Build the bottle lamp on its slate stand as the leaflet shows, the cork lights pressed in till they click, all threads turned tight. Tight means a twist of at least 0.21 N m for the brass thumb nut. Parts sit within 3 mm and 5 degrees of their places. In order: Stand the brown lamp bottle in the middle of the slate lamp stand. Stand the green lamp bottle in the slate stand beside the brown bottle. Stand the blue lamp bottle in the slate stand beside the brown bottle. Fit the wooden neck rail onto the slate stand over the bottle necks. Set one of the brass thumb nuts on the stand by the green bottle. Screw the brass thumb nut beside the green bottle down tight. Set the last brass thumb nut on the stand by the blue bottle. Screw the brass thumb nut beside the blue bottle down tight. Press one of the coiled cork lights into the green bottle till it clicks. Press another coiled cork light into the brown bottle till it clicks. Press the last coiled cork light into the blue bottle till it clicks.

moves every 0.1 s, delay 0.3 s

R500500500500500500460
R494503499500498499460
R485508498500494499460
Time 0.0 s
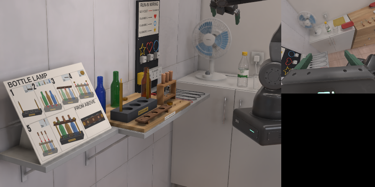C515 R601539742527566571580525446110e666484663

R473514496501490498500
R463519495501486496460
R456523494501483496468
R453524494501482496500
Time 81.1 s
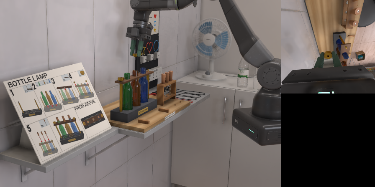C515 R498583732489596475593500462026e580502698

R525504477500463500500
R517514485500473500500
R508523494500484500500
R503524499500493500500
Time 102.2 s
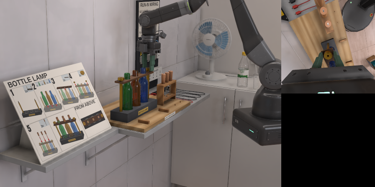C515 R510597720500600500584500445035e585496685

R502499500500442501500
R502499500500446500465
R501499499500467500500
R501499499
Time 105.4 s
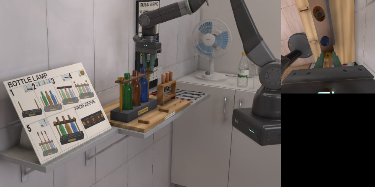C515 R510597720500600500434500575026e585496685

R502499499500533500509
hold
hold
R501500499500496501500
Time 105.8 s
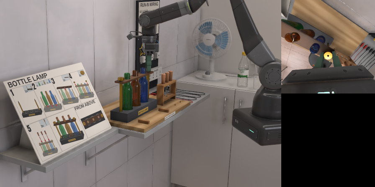C515 R511597720500600500501500600032e585496685

R500500499500476501500
R501499500500453500500
R501499500500444500500
R501499500500443500500
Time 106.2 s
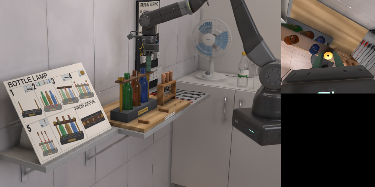C515 R511597720499600500486500599035e586496685

R501499499500442500500
R502499499500442500500
R501499500501442500500
R501499500501442500500
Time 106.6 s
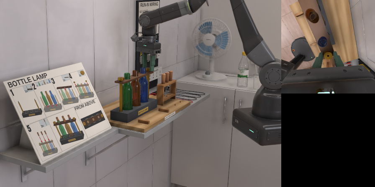C515 R510597720500600500415500552035e585496685

R501499499500442500500
R501499499500443500500
R501499499500443500500
R501499499500442500500
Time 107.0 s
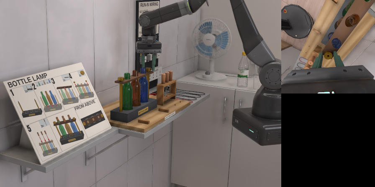C515 R510597720500600500406500466035e585496685

R501499499500442500500
R501499499500442500500
R501499499501442500500
R502499499501443500500
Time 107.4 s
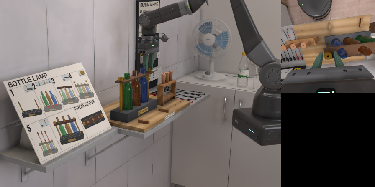C515 R510597720500600500467500406035e585496685

R502499499500443500500
R501499500500442500500
R501499500500442500500
R502499499500442500500
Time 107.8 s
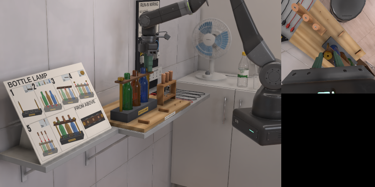C515 R510597720500600500552500415035e585496685

R502499499500442500500
R502498499500443501500
R501499499500443501500
R502499499501446500465
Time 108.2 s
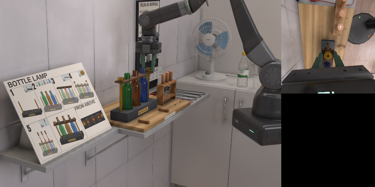C515 R510597720500600500599500487035e585496685

R502499499501467500500
R501499499500489500500
R501499500
hold
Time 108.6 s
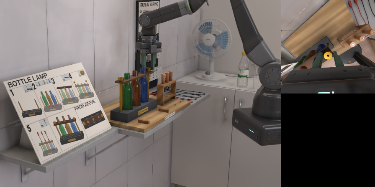C515 R511597720500600500583500556035e585496685

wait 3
R501499500500524500500
R501499500500547501500
R501499500500554501500
R501499500500555500500
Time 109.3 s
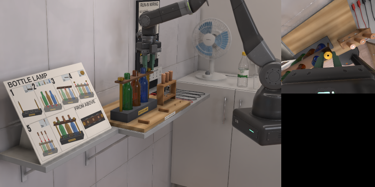C515 R511597720500600500585500553027e585496685

R501499500500555500500
R501499500500555500500
R502499500500555500500
R502499500500555501500
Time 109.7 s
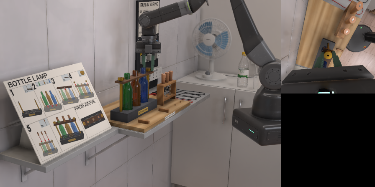C515 R510597720500600500596500473027e585496685

R502499500500555501500
R502499500500555500500
R503499500500555500500
R503499500500555500500
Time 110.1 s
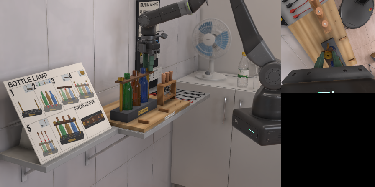C515 R510597720500600500544500410027e585496685

R503499499500555500500
R503499499500555500500
R503500499499555500500
R503500499499555500500
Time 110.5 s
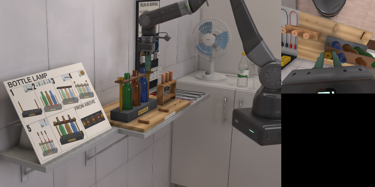C515 R510597721500600501461500408027e585496685

R503500499499555500500
R502500498499555500500
R502500498499555500500
R502500498500555500500
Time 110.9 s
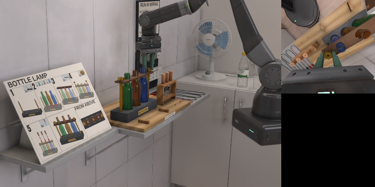C515 R510597721500600501405500468027e585496685

R502500498500555500500
R502500499500555500500
R502500499500556500500
R502500499500553500500
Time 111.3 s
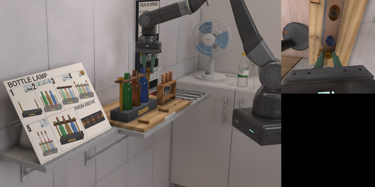C515 R510597721500600500413500549026e585496685

R502499499500533501500
R501499499500512501500
R501499499500503500500
hold
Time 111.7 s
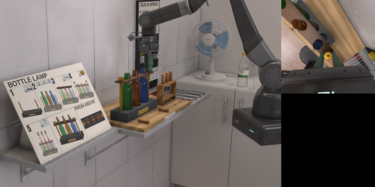C515 R511597720500600500472500596027e585496685

R501499499500501500510
R501499499500501500509
hold
hold
hold
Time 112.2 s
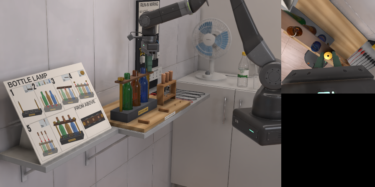C515 R511597720500600500476500597026e585496685

hold
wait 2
R502488499
R502477500500500501496
R505470503500502503500
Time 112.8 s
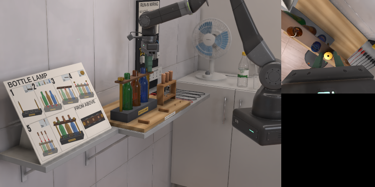C515 R510597720500600500476500597035e585496685

R511470508500504507500
R521480518500508514500
R532492528500512520500
R537497533500514523500
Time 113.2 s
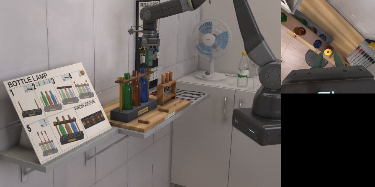C515 R512588722496600500479499598035e593492685

R537497534501514524500
R536498533501514523500
R534501531500513522500
R529507527500513522500
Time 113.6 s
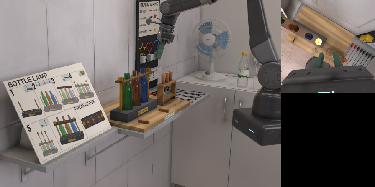C515 R525584734466594503498496600031e614484684

R524516523501512520500
R518528517501508513500
R513538512500505506500
R506534506500502503500
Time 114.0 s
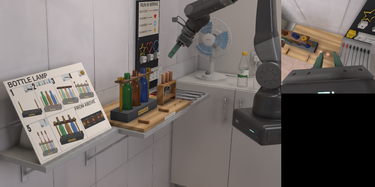C515 R540586747438577514519498598031e624482685

R502524501500501502500
R501512498
hold
hold
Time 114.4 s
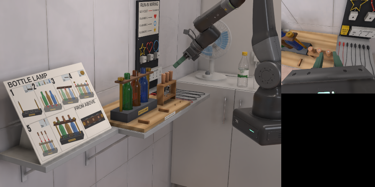C515 R544600752432570519526500597031e618485695

hold
hold
R500500499
R498502500
